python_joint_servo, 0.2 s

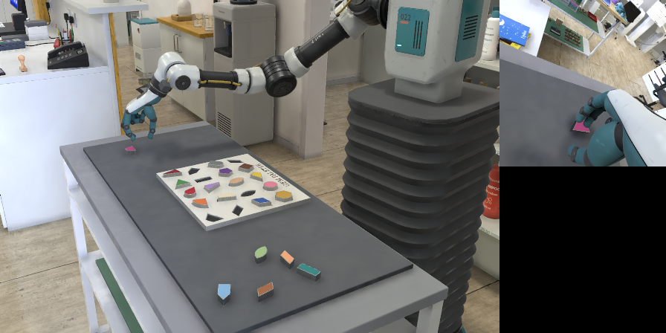R joints 29 38 70 20 -66 23, 533 -574 876, -1 1 -100, 83 -56 -1, 34, tips 15 22 125, 23 71 125, 6 72 125, -10 40 66, -21 39 60. Torso joints 359. Base. Camera 1205 755 1426, -58 -71 -41, -77 63 0
arm.servo_j([0.499, 0.664, 1.216, 0.351, -1.159, 0.403])
arm.gripper.move(0.034)
arm.move_thumb(0.015, 0.022, 0.125)
arm.move_index(0.023, 0.071, 0.125)
arm.move_middle(0.006, 0.072, 0.125)
arm.move_ring(-0.010, 0.040, 0.066)
arm.move_little(-0.021, 0.039, 0.060)
torso.move(0.359)
base.move(0.000, 0.000, 0.000)

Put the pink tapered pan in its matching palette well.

arm.servo_j([0.655, 0.657, 0.953, 0.397, -1.042, 0.201])
arm.move_thumb(0.015, 0.023, 0.125)
